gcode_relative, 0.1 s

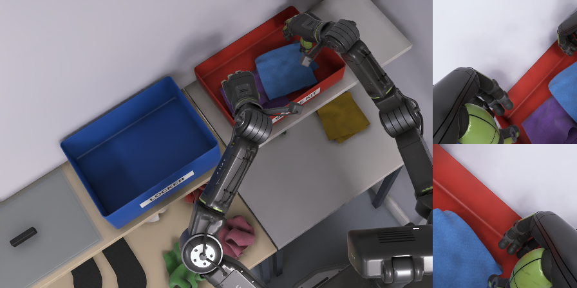R 673 -234 454, 18 3 -98, 97 13 18, 37, tips 15 21 124, 21 73 125, 4 73 125, -12 74 122, -27 75 109. L 576 -9 573, 29 -12 -95, -89 33 -31, 21, tips 15 -29 124, 21 -65 125, 4 -65 126, -13 -66 122, -28 -67 110. Base. Camera -20 321 1932, 36 -13 -92, -55 -83 -10

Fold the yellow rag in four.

T1 G91 G1 X0.2 Y-0.1 Z-2.8 A0.0 B0.3 C0.0 S37.1
T2 G91 G1 X0.0 Y0.0 Z0.0 A0.0 B0.0 C0.0 S21.1
